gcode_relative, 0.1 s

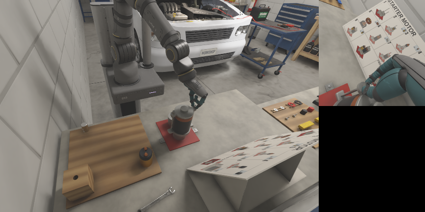R 451 193 996, -1 0 -100, 88 47 -1, 0, tips 13 31 104, 13 48 106, 5 38 53. Base. Camera 799 -112 1379, -68 30 -67, 37 93 4

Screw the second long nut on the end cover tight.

G91 G1 X0.1 Y-0.4 Z0.4 A0.0 B0.1 C-6.4 S0.0
